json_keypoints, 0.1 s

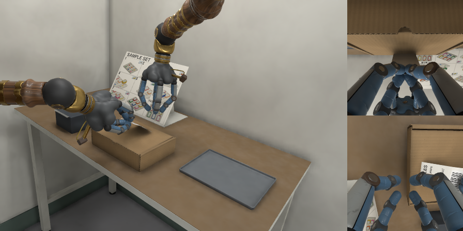R 745 -169 942, -10 3 -99, -46 88 7, 32, tips 0 -26 179, 26 0 179, 0 26 179, -26 0 179. L 600 -123 929, 81 -25 -52, -14 79 -60, 6, tips 0 12 178, 12 0 178, 0 -13 177, -12 -1 177. Base. Camera -150 -555 1319, 87 30 -38, 36 -93 9
{"right": {"points": [756.2, -173.5, 1061.0, 756.6, -192.5, 939.7, 732.6, -146.4, 943.6], "thumb": [0.0, -25.8, 179.0], "index": [25.8, 0.0, 178.9], "middle": [0.1, 26.0, 178.8], "ring": [-25.7, 0.3, 178.9]}, "left": {"points": [502.0, -92.8, 992.1, 597.7, -112.8, 921.3, 601.4, -133.4, 937.0], "thumb": [0.0, 12.4, 178.3], "index": [12.0, -0.3, 178.1], "middle": [0.1, -13.4, 176.8], "ring": [-11.9, -0.6, 177.2]}, "base": [0.0, 0.0, 0.000]}

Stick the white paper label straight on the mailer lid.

{"right": {"points": [756.1, -173.6, 1061.0, 756.5, -192.7, 939.7, 732.5, -146.4, 943.6], "thumb": [0.0, -26.1, 178.4], "index": [26.2, 0.0, 179.1], "middle": [0.1, 26.1, 179.3], "ring": [-26.2, 0.3, 178.1]}, "left": {"points": [495.7, -90.9, 980.3, 591.5, -112.2, 910.3, 594.8, -130.2, 924.0], "thumb": [0.0, 11.0, 177.7], "index": [9.0, 0.4, 176.7], "middle": [0.1, -11.9, 176.0], "ring": [-9.4, -0.7, 176.0]}, "base": [-0.1, 0.0, 0.000]}
